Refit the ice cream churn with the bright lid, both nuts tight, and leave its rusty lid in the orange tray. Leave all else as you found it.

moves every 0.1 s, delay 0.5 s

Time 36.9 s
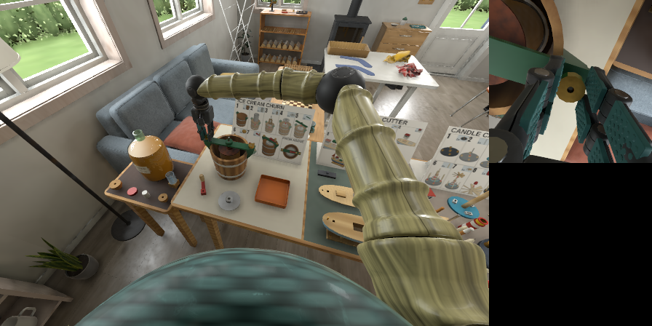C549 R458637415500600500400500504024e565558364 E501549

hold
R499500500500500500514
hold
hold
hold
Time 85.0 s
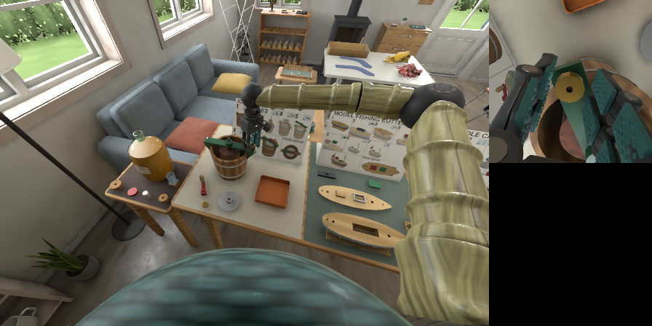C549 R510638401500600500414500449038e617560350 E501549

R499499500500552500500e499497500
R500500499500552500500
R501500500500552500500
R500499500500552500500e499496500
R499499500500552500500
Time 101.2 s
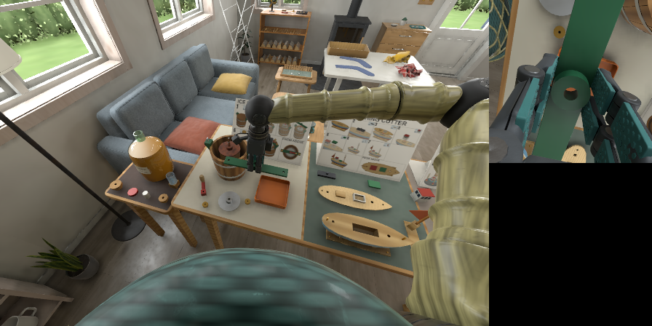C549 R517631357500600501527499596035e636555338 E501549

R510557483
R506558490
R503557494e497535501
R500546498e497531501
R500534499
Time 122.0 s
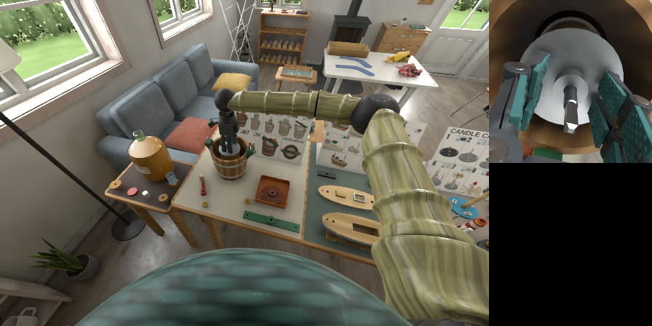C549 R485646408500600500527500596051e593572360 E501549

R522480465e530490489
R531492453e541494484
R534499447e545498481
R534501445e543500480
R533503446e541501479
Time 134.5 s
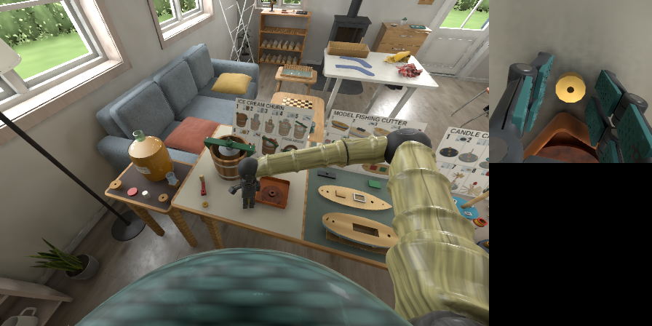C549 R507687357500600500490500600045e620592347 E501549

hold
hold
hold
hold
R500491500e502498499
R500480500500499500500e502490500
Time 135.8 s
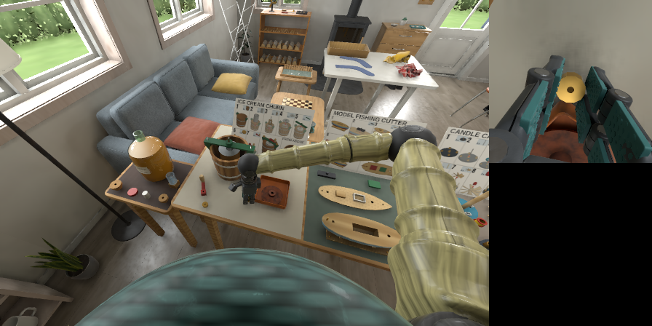C549 R507676357500600500481500598024e622584347 E501549

R500459530500456500500e499477499
R500464534500458500500e498482500
R500471539500458500500e495488502
R500479543501458500500e492494504
R500486545501459500500e490496505
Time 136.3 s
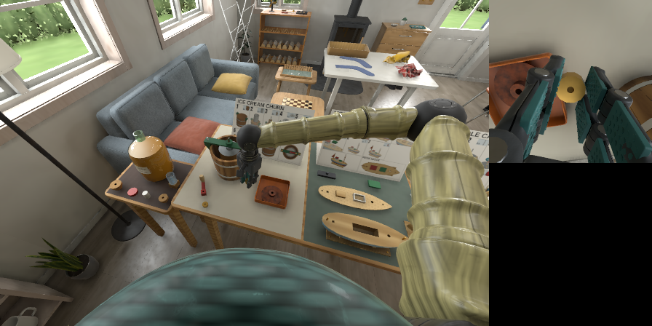C549 R507647364500600500417500555024e623565347 E501549

R501492546501460499500e487500507
R501497548501460499500e486505508
R500504539501468500500
R500510525501482500500
R500510511501493500500
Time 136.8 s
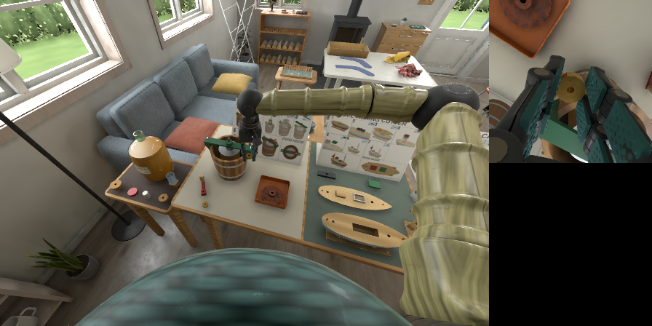C549 R507631384499600499402499479024e620559348 E501549

R500505503501498500500
hold
hold
hold
hold
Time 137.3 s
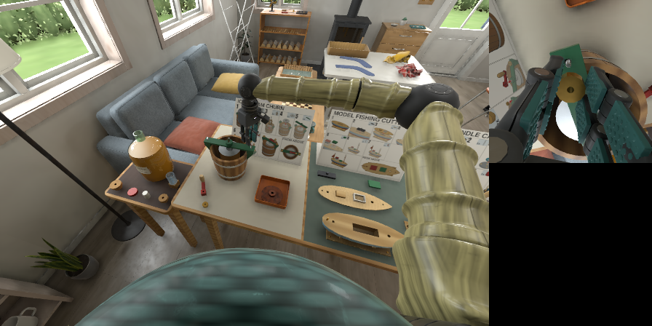C549 R508632404500600499426500432024e614562351 E501549

R505501494
R509502489
R507504491
R503507497
R499509500
R499508500
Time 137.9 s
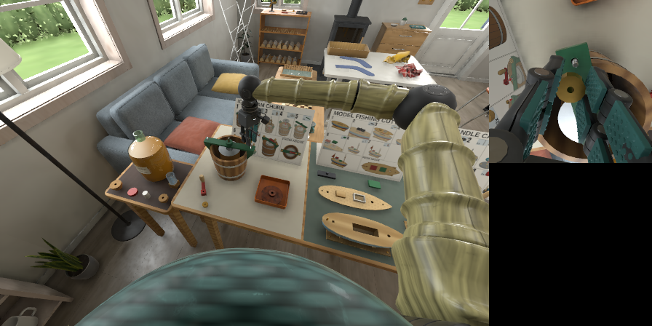C549 R508633404500600500427500432024e615562351 E501549

R500507500
R500508500
hold
hold
R500502500500521500500
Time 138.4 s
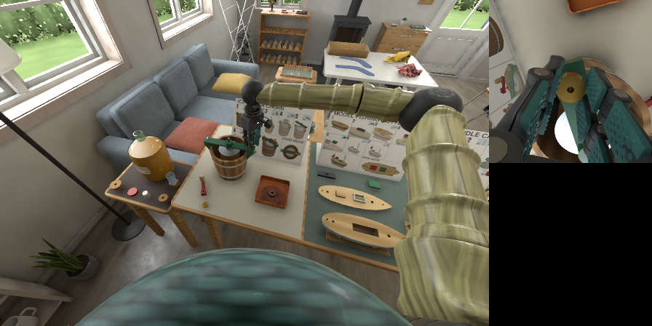C549 R510636401500600500427500432024e618563350 E501549

R500502500500542500500e500501500
R500502500500550500500
R500502500500551500500
R499502500500552500500e500499500
R499502500500552500500
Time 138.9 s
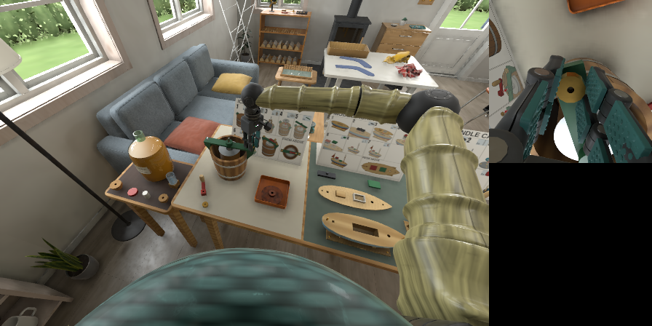C549 R510638401500600500425500434024e617564350 E501549

R499502500500551500500e500500500
R499502500500551500500
R499502500500552500500e500500500
R499502500500552500500
R499502500500551500500e500499500
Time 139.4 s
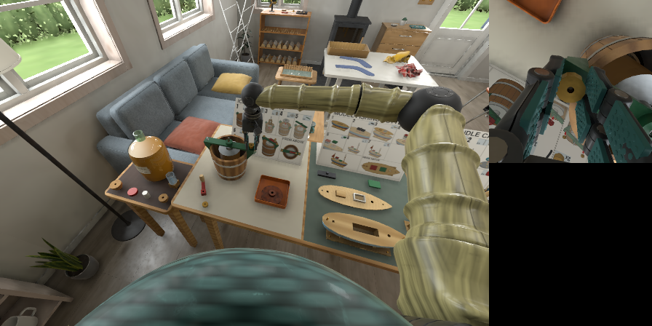C549 R510638401500600500402500522024e617563350 E501549

R499502500500551500500
R499501500500552500500e500499500
R499501500500552500500
R499501500500551500500
R499501500500551500500e500500500
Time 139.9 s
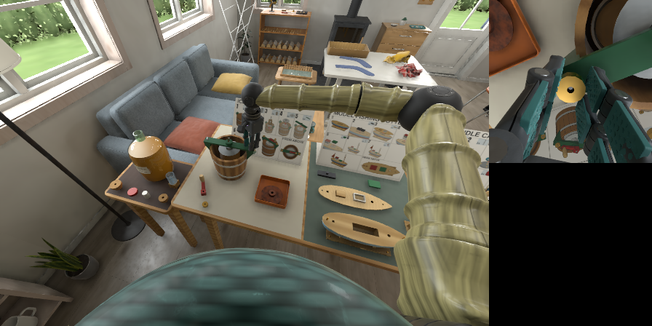C549 R510638401500600500461500592024e617562350 E501549

R499501500500551500500
R499501500500551500500
R499501500500552500500e500499500
R499501500500552500500
R499501500500551500500
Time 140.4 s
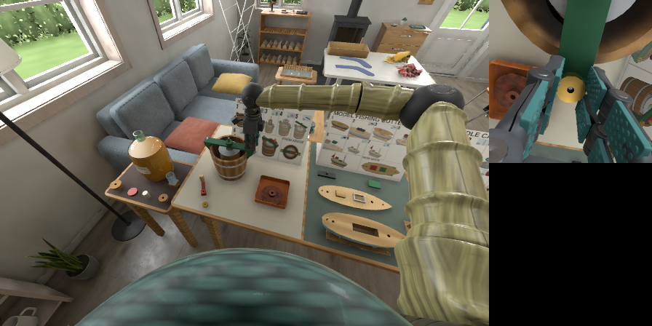C549 R510638401500600500552500585024e617561350 E501549

R499501500500551500500
R499501501500551500500e500500500
R499501501500551500500
R500501500500551500500
R500501500500551500500
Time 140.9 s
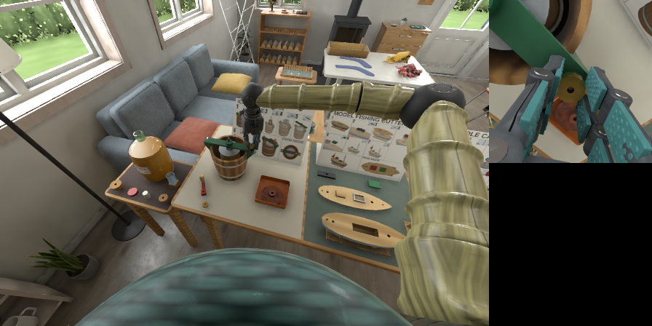C549 R510639401500600500600500507024e617559350 E501549

R500501500500550500500e499498500
R500501500500550500500
R500501500500541500500
R500501500500522500500
hold
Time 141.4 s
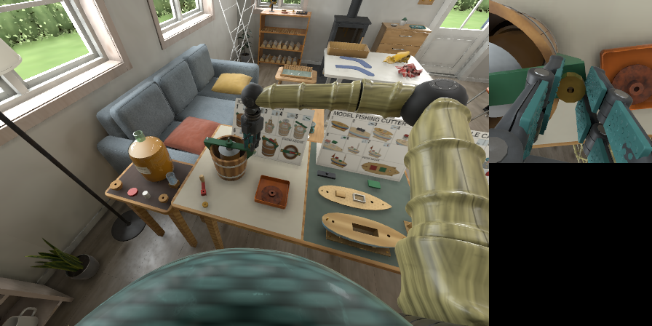C549 R510639401500600500563500422024e616557350 E501549

hold
R500501500500499500514
hold
hold
R500500500500500500500
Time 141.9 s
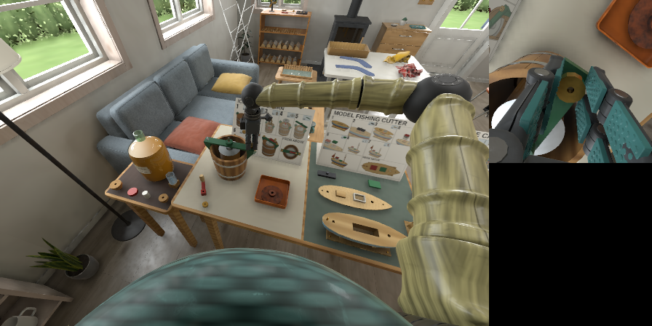C549 R510638401500600500502500400024e616555350 E501549

R499499500500498500500
R499500500500481500500e501503500
R500500500500461500500
R500500500500451500500e502506500
R499499500500449500500
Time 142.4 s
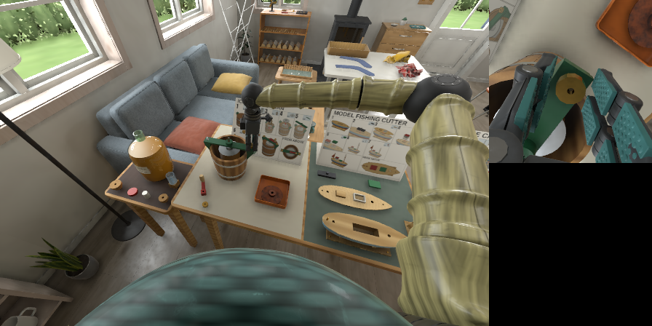C549 R510639401500600500502500400038e616555350 E501549

R499500499500449500500
R500500500500449500500e503505499
R500499500500449500500
R500499500500449500500
R500499500500449500500e501504500
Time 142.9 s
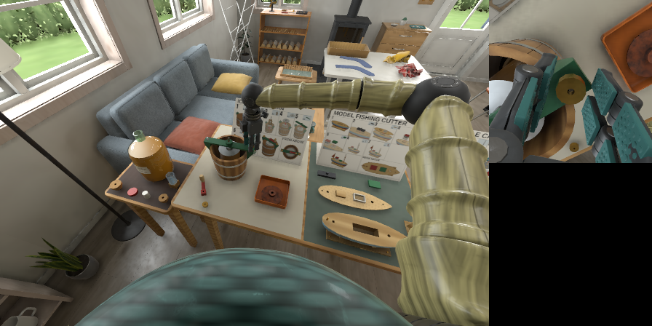C549 R510639401500600500556500417038e616558350 E501549

R500500500500449500500
R500501500500449500500
R500500500501449500500
R499499499501449500500e501506500
R499499499500449500500
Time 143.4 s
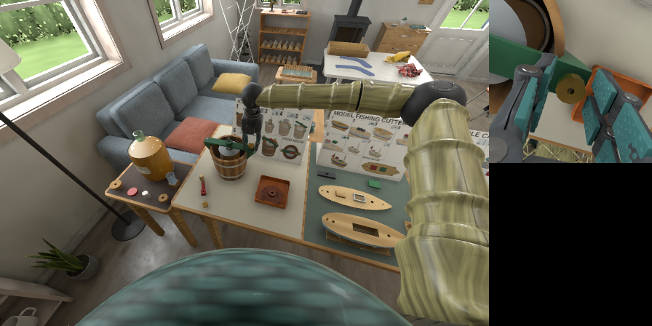C549 R510639401500600500600500499038e616560350 E501549

R500500500499449500500
R500500500500449500500
R499500500500449500500e501504500
R499499500500449500500
R500500500500449500500
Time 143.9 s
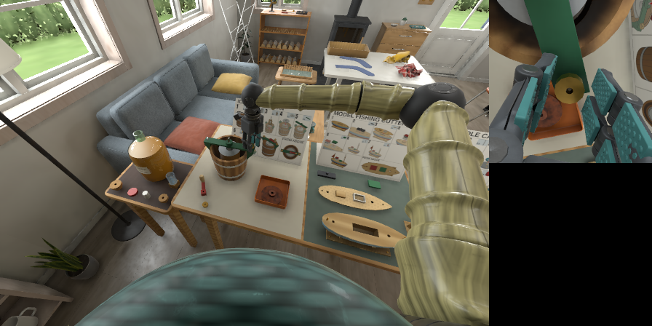C549 R510639401500600501566499575038e617561350 E501549

R500501500500449500500e500503500
R500500499500449500500
R500500499500449500500
R500499500501449500500e500501500
R499500500501449500500
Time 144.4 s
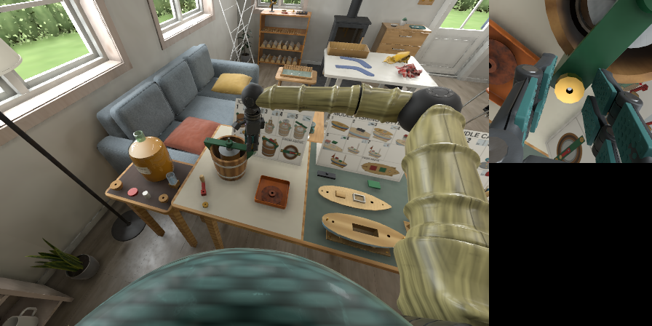C549 R510639401500600500467500594038e617563350 E501549

R499500500500449499500e499505501
R499499500500449499500
R499499500500450500500
R500499500500463500500
R500500500500483500500
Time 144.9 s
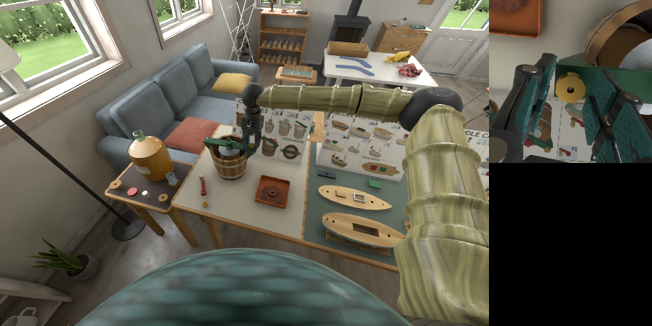C549 R510638401500600500404500527038e618563350 E501549

R500500500
hold
R500499500500500500462
hold
hold
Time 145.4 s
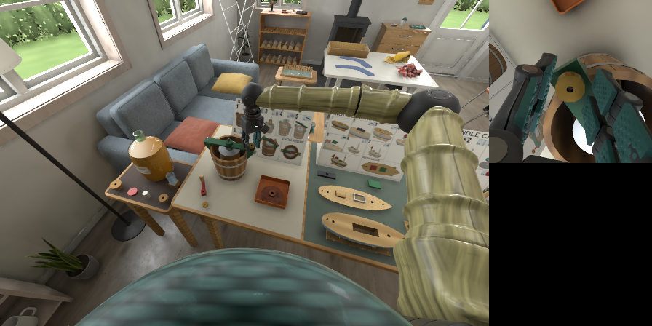C549 R510639401500600500414500449038e617564350 E501549

hold
hold
R499500500500513500500
R499500500500534500500e500501500
R499500500500547500500
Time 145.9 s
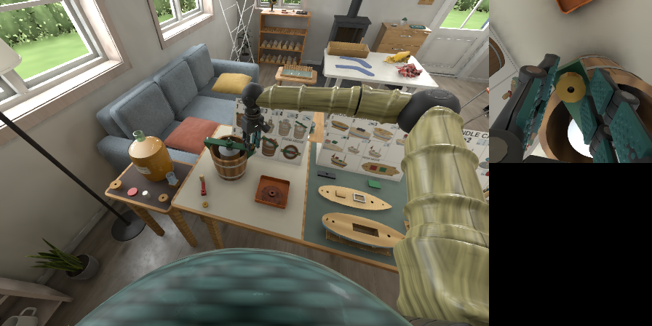C549 R510638401500600500415500448025e617564350 E501549

R499500500500550500500
R499500500500551500500e500499500
R499500500500551500500
R499500500500550500500
R499500500500550500500e500500500
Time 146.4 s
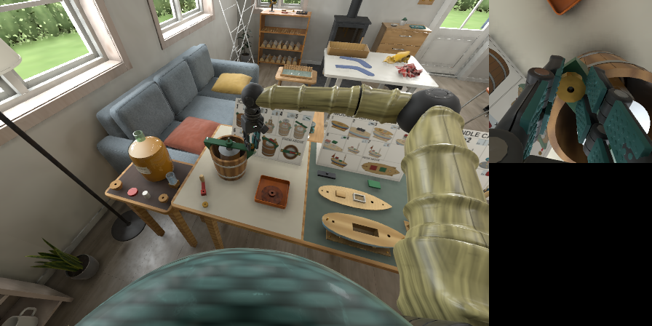C549 R510638401500600500402500479024e617564350 E501549

R499500500500551500500
R499500500500551500500
R499500500500551500500e500499500
R499500500500551500500
R499500500500551500500
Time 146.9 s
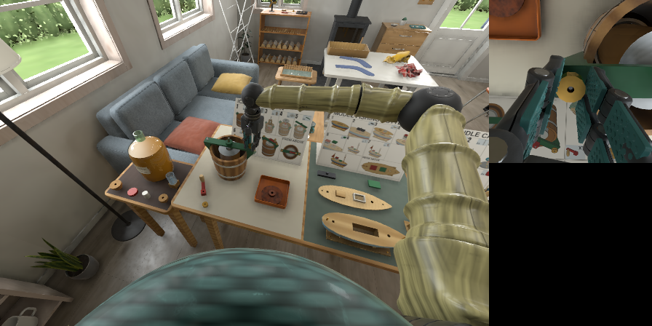C549 R510638401500600500426500567024e617563350 E501549

R499500500500550500500e500500500
R499500500500550500500
R499500500500551500500
R499500500500551500500
R499500500500551500500e500499500
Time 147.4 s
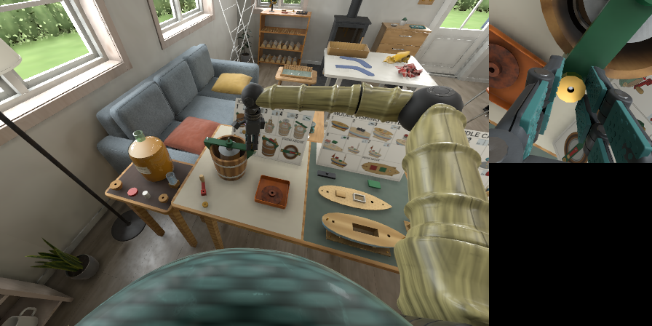C549 R510639401500600500512500599024e617561350 E501549

R499500500500551500500
R499500500500551501500
R499500500500551500500
R499500501500550500500e500500500
R499500500500550500500
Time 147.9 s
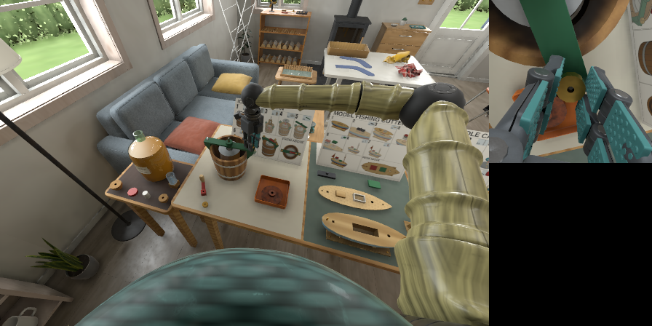C549 R510639401500600500583500556024e617560350 E501549

R499500500500551500500
R500500500500551500500
R500500500500551500500e499497500
R500500500500545500500
R500500500500525500500
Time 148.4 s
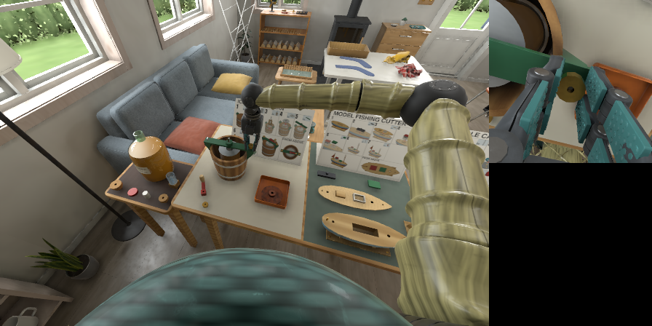C549 R510639401500600500590500457024e616559350 E501549

R500500500500508500500
hold
hold
R500500500500500500514
hold
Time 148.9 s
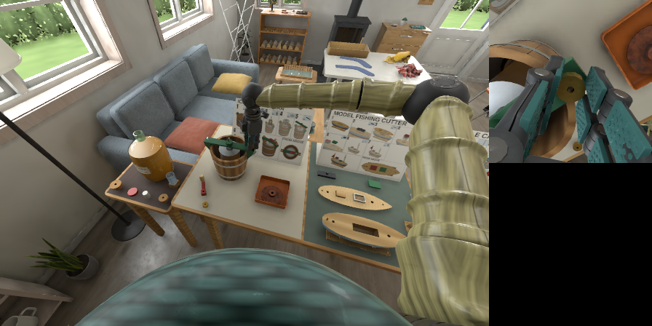C549 R510639401500600500529500404024e616557350 E501549

hold
R499500500
R499500500500493500500
R499500500500475500500
R500500500501458500500e501505500
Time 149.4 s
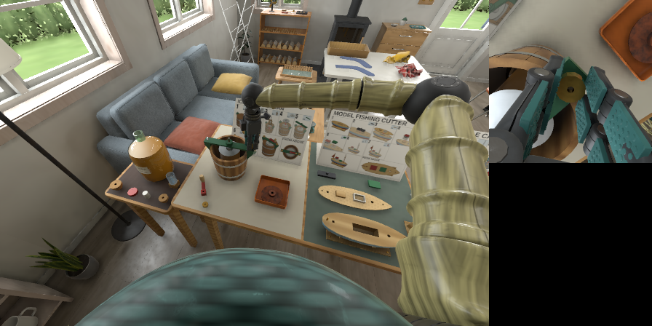C549 R510639401500600500522500403032e616556350 E501549

R500499500501451500500
R500500499500450500500
R500499500500450500500e501504500
R499500500500450500500
R500500500500450500500
